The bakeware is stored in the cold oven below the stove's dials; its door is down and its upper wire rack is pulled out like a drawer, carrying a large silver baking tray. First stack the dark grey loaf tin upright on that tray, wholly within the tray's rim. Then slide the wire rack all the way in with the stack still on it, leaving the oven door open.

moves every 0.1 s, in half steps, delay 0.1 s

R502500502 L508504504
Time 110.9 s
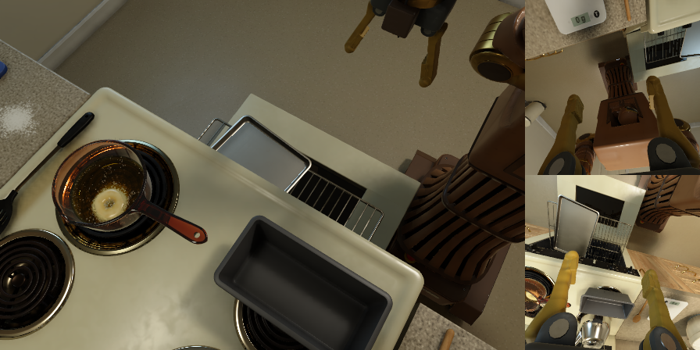C566 R538610340501600500583500444100e614570348 L600605263500600500417500556100e665580294

R500502498498504500500
R497506490498510498495
R493512482496518494500
R489514473494524492496
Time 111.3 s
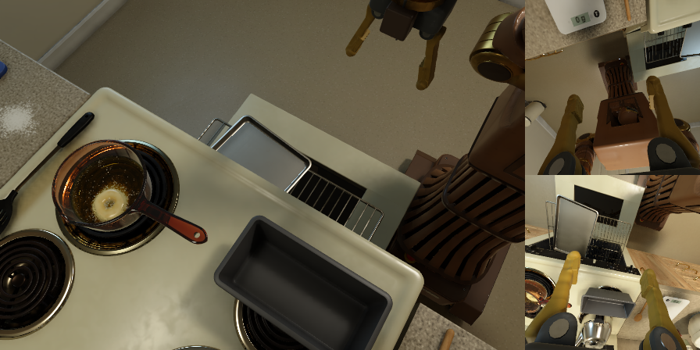C566 R538611339502600499580498440095e613571347 L600605263500600500417500556100e665581294

R486518465491530489500
R484522457491536489496
R481526453489540487500
R479528449489542487496
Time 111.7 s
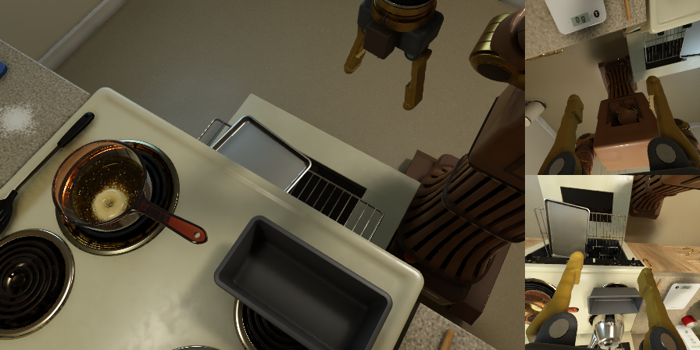C566 R535614332508599494567490426087e607572344 L600605263500600500417500556100e665581294

R479528449489542487500
R479526449489542487496e440530461
R479526449487544487500e440532463
R479526449487544487496e442530471
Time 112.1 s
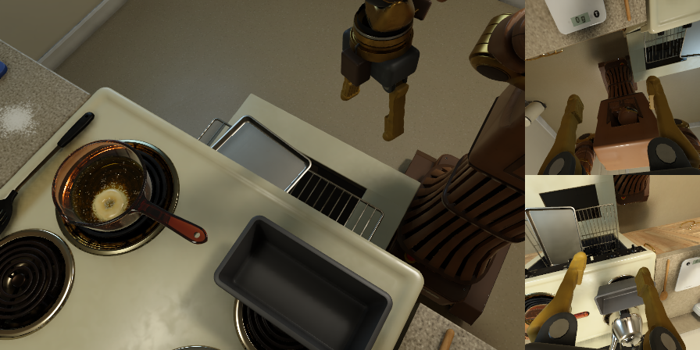C566 R531619322513598485545480413079e601575339 L600605263500600500417500556100e665580294

R479526449487544487500e445526479
R479526449489542487496
R477524447489542487500
R477524445489542487496
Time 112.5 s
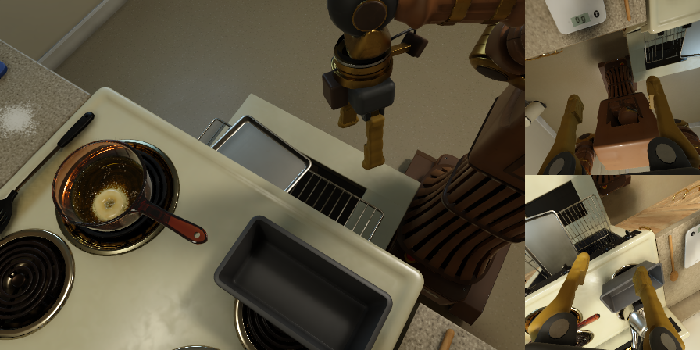C566 R527624313516595475520472406071e596577337 L600605263500600500417500556100e665581294

R477522445487544487500
R477520447487544487496
R477520447487544487500
R475518445489542487496
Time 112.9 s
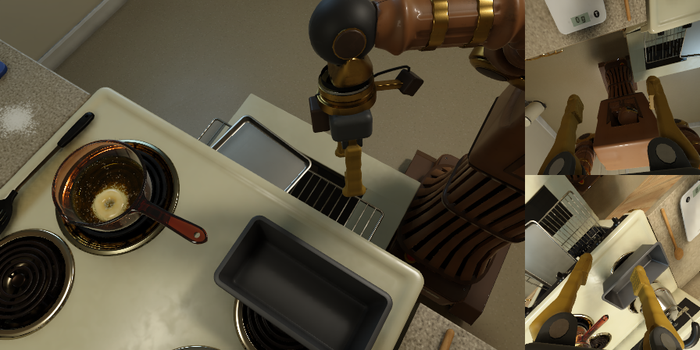C566 R523627303515592464494465407063e592580335 L600605263500600500417500556100e665581294

R475520445489542485500e456540470
R475520445487544487496e458540468
R475520445487544487500e462540468
R475518447487542487497
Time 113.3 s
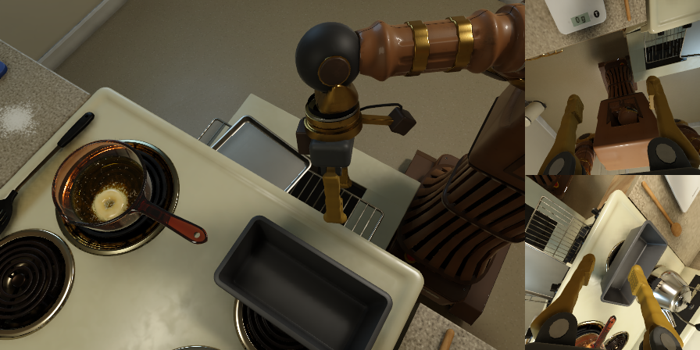C566 R518631293513588455468461414055e588584332 L600605263500600500417500556100e665581294

R477516449489540487500
R478516455491536489500
R484512461492530492500
R486510469492526494500
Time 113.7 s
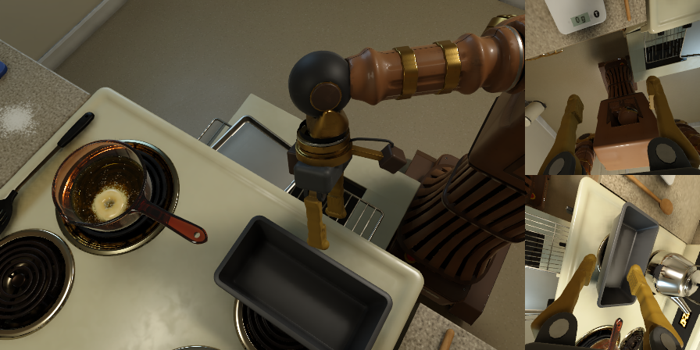C566 R514634284508585448447460425051e586586329 L600605263500600500417500556100e665580294

R491506479494518496500
R496504492496510498497
hold
hold
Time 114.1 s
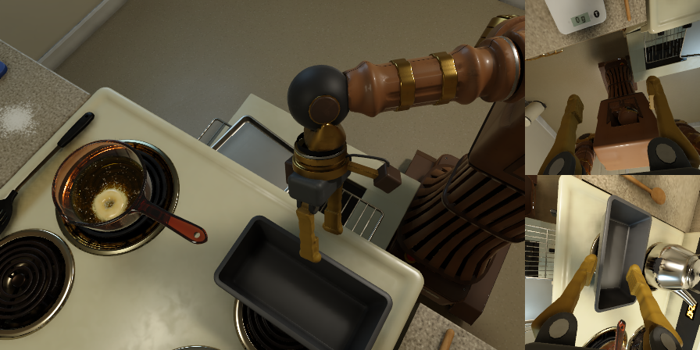C566 R513635282506584445441459431048e586587328 L600605263500600500417500556100e665580294

hold
hold
R502498502
hold
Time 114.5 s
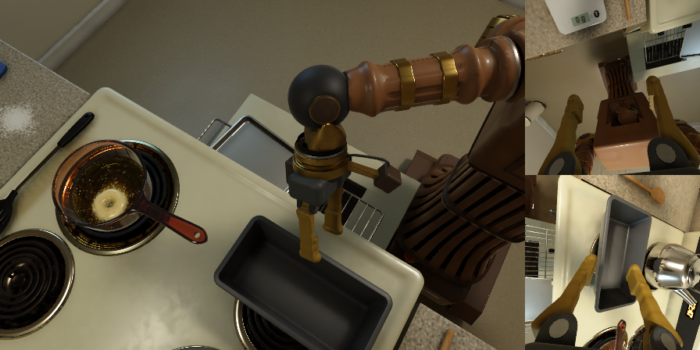C566 R513635282506583445441459431048e586587328 L600605263500600500417500556100e665580294

hold
hold
hold
hold
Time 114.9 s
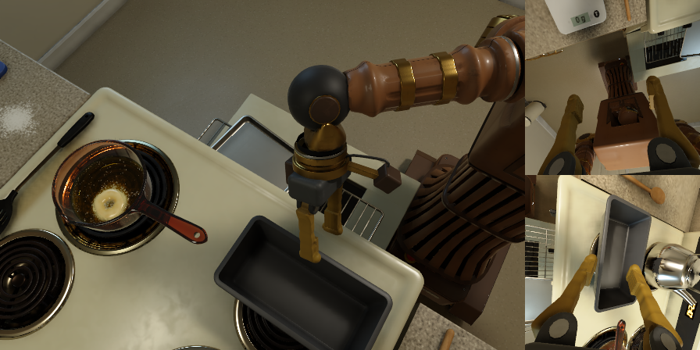C566 R513635281506583445441459431048e586587328 L600605263500600500417500556100e665580294

R504498506
R506498506
hold
hold
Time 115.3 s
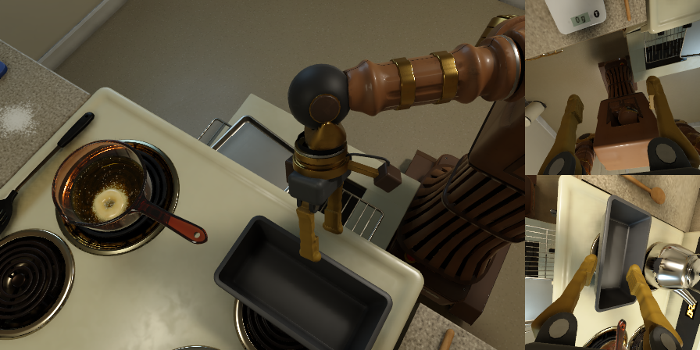C566 R513635282506583445441459431048e587587328 L600605263500600500417500556100e665580294

hold
R502500502
R504510500
R504520498
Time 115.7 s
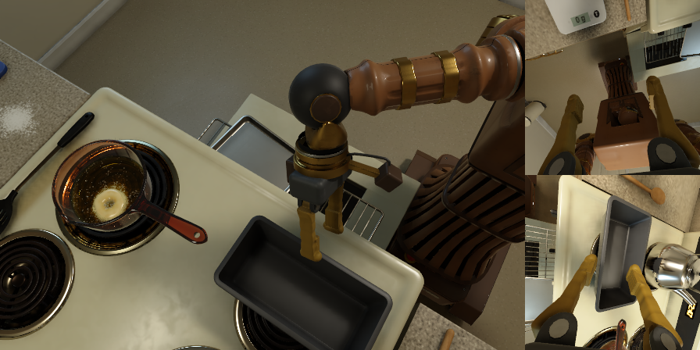C566 R513635282506583445441459431048e587587328 L600605263500600500417500556100e665580294

R504534494
R505542490e477538473
R505550488e478542469
R505556486
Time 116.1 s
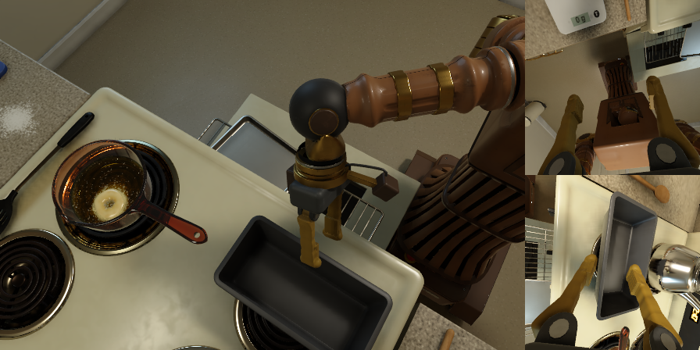C566 R513642280506583445441459431048e587589326 L600605263500600500417500556100e665580294

R505556486
R503552488
R503544490500502500500
R504536492
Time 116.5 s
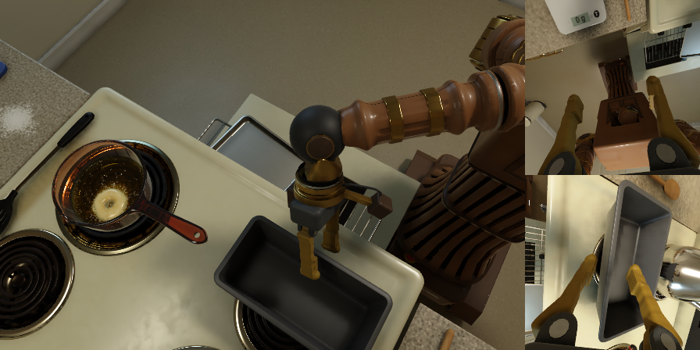C566 R514651277506583445440459431048e586592323 L600605263500600500417500556100e665580294

R504522496
hold
hold
R504500504500500500460
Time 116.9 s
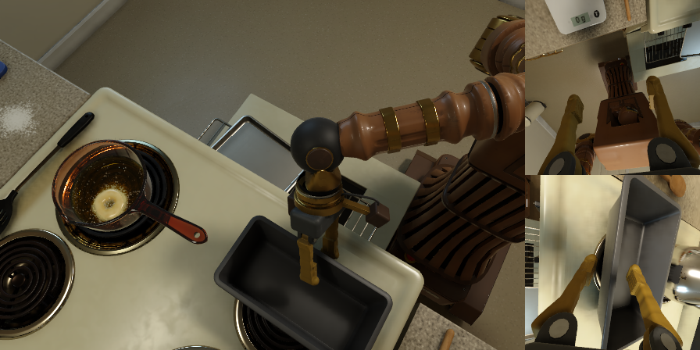C566 R514654276506583445440459431048e586593322 L600605263500600500417500556100e665580294

R504498504500500500460
R502498504500500500460
R502498504500500500465
hold
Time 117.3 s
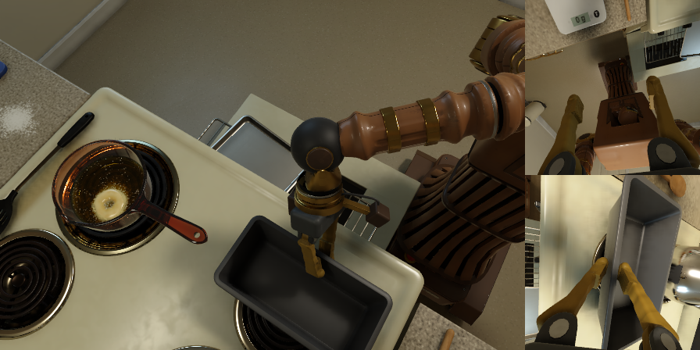C566 R514654277506584445440459431003e586593322 L600605263500600500417500556100e665580294

hold
hold
hold
R502486502
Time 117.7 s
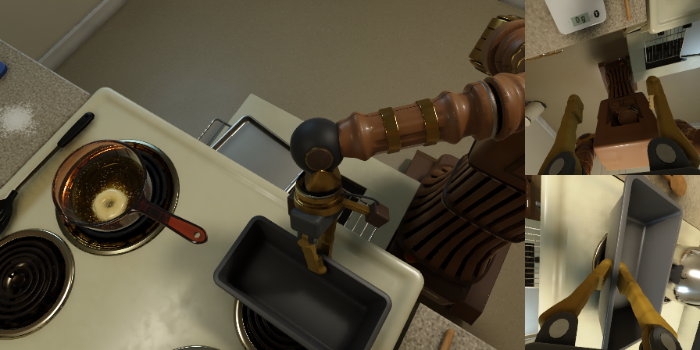C566 R514654277506584446440460431002e586593322 L600605263500600500417500556100e665580294

R504474504
R504460508
R507454516e488506499
R510452533498502502500e494500502
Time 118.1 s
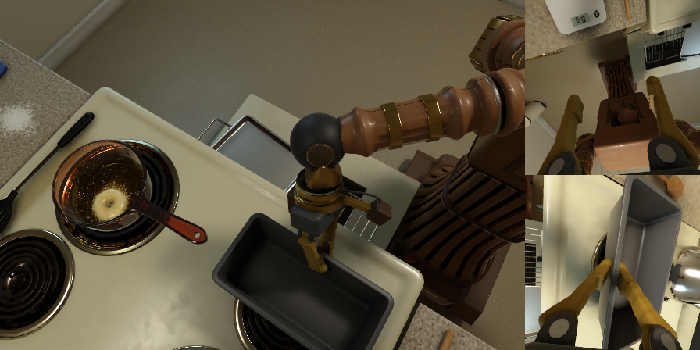C566 R514649277506584446440460431002e587592323 L600605263500600500417500556100e665580294

R513456551498504502500
R520462573498506502500
R525472592498508502500
R528482610500510502500e515480517
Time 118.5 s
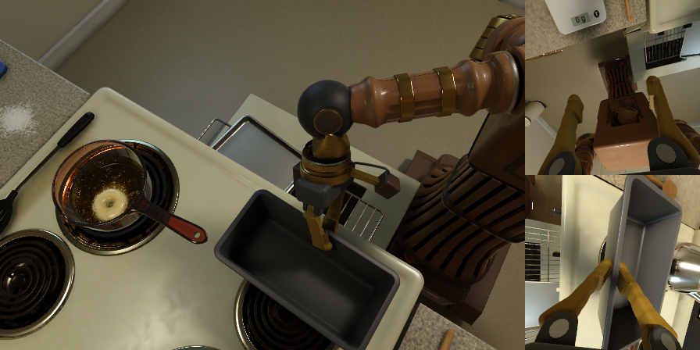C566 R516643288504583445438459433002e591586327 L600605263501600500417500556100e665580294

R529490622500510500500e513482517
R529498632500514500500e509484519
R527504636500516500500e503484520
R521510635500522500500
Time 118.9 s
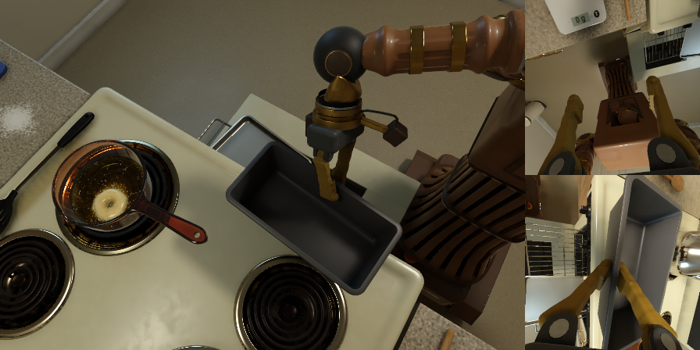C566 R520643308500583444433459439002e596581332 L600605263501600500417500556100e665581294

R515514635500528500500
R509520637500534500500
R505524636502538500500e479494517
R498528638502540502500e471498514
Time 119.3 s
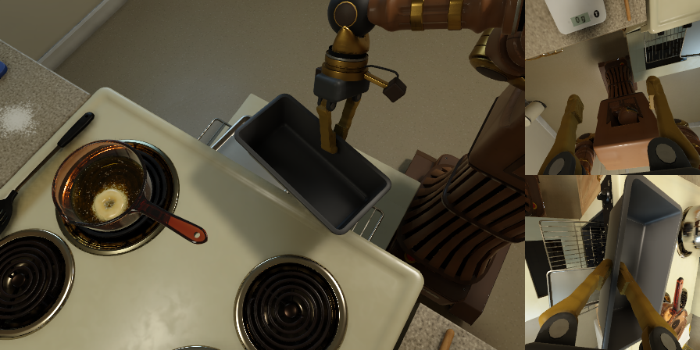C566 R522646330490583445423459452002e596577338 L600605263501600500417500556100e665581294

R496530638502542502500e463502514
R494532638500544500500
R495532636500546500500
R491538628500546500500
